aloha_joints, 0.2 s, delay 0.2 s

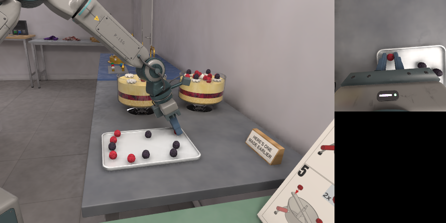R joints 16 35 -17 98 5 24 14, 591 -323 23, 30 -31 -90, -72 -69 0, 21. Torso joints 467. Base. Camera -53 -604 360, 83 42 -37, 46 -89 4
[0.283, 0.614, -0.297, 1.708, 0.089, 0.418, 0.246, 0.19, 0.467, 0.000, 0.000, 0.000]

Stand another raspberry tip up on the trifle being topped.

[0.254, 0.575, -0.317, 1.693, 0.077, 0.475, 0.264, 0.18, 0.467, 0.000, 0.000, 0.000]
